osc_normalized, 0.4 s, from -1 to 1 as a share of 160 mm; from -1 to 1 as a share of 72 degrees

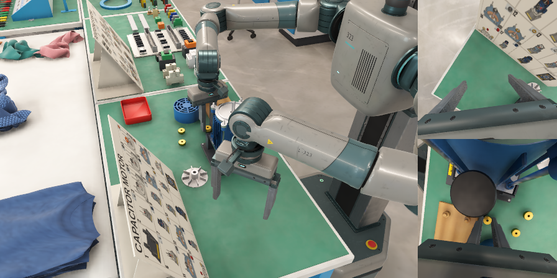R 572 -145 841, 0 0 -100, 99 13 0, 24. L 631 292 950, 1 0 -100, 71 -71 1, 122. Base. Camera 878 769 1621, -24 -71 -66, -95 32 0

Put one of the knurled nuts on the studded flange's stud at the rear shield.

[-0.001, 0.002, 0.093, 0.000, -0.006, 0.000, 0.71, 0.000, 0.000, 0.000, 0.000, 0.000, 0.000, -0.90, 0.000, 0.000, 0.000]
